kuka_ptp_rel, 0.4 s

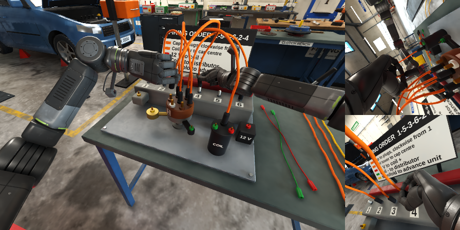R joints 109 37 -103 77 51 -22 130, 759 -116 173, 44 81 -39, 87 -49 -5, 0, tips 18 39 108, 19 53 110, 7 46 62, -10 44 56, -22 42 51. L joints 82 23 -39 80 121 -69 -127, 578 -15 271, 54 -82 -20, 83 55 -1, 0, tips 18 -36 106, 20 -54 108, 7 -46 62, -10 -43 56, -22 -42 50. Torso joints 178. Base. Head 0 30. Camera 173 -1 448, 77 0 -64, 0 -100 0

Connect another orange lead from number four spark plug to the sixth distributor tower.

R: PTP_REL {A1 -1.12, A2 0.14, A3 0.66, A4 0.01, A5 -1.36, A6 0.11, A7 0.52}
R: SET_thumb({thumb_x 1.0, thumb_y 1.2, thumb_z -1.9})
R: SET_index({index_x 1.0, index_y -0.9, index_z -1.9})
L: GRIP(0.4)
